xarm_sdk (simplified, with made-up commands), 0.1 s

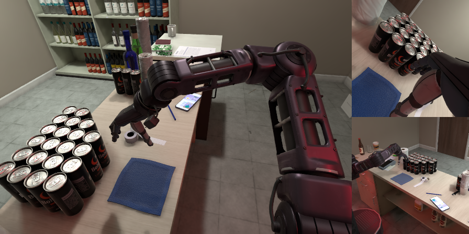R 443 -322 185, 0 0 -100, 100 0 0, 81, tips 13 -10 103, 18 89 104, 3 90 105, -11 90 102, -24 88 86. Camera 247 -12 536, 19 -76 -62, -97 -22 -2
arm.set_servo_cartesian([443.3, -321.6, 185.2, -180.0, -0.1, 90.0])
arm.set_gripper_position(850)
arm.move_thumb(12.5, -10.3, 103.3)
arm.move_index(17.8, 89.0, 104.3)
arm.move_middle(3.3, 89.6, 105.3)
arm.move_ring(-10.6, 89.9, 102.2)
arm.move_little(-23.7, 87.8, 85.8)

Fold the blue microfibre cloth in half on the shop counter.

arm.set_servo_cartesian([443.7, -321.3, 169.8, -180.0, -0.1, 90.0])
